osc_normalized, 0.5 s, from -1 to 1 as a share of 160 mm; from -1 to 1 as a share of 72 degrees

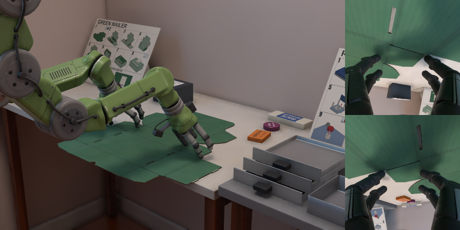R 618 -228 807, 52 -10 -85, 29 96 6, 70, tips 19 -42 146, 18 43 145, -18 43 145, -18 -43 145. L 618 98 808, 52 11 -85, -31 95 -6, 88, tips 19 52 147, 18 -52 146, -18 -52 146, -18 52 146. Base. Camera -405 -1137 1373, 67 66 -33, 70 -71 -1

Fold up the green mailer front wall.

[0.013, -0.009, 0.086, 0.000, 0.000, 0.000, -0.13, -0.007, 0.002, -0.007, 0.000, 0.000, 0.000, 0.000, 0.000, 0.000, 0.000, 0.000, 0.000, 0.016, 0.002, 0.086, 0.002, -0.001, -0.003, -0.40, -0.007, 0.000, -0.007, 0.000, 0.000, 0.000, 0.000, 0.000, 0.000, 0.000, 0.000, 0.000, 0.000, 0.000, 0.000]
